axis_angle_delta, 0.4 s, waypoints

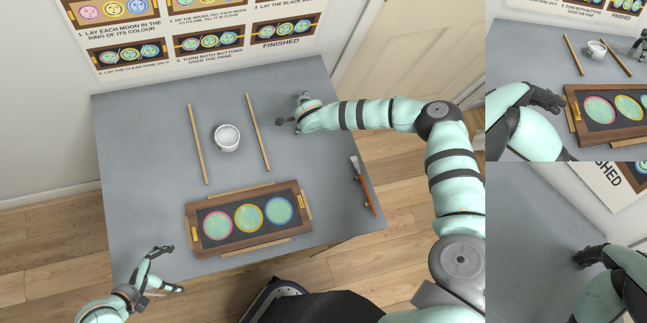R 495 -511 5, -4 -3 -100, 50 -87 1, 81, tips 13 -20 98, 18 98 99, 4 98 100. L 471 60 112, -56 -58 -59, -81 52 27, 81, tips 13 10 103, 18 -89 104, 3 -89 106. Base. Camera 348 51 980, 18 -32 -93, -78 -62 6

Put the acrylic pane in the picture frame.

right position: -1.2 -1.9 -0.1; rotation: -0.01 0.02 -1.00 17.0; gripper: 8.0; thumb: -0.1 0.0 0.0; index: 0.0 -0.8 0.4; middle: -0.1 -0.3 0.1
left position: 0.0 0.0 0.0; thumb: 0.0 0.0 0.0; index: 0.0 0.0 0.0; middle: 0.0 0.1 0.0
base: 0.0 0.0 0.0
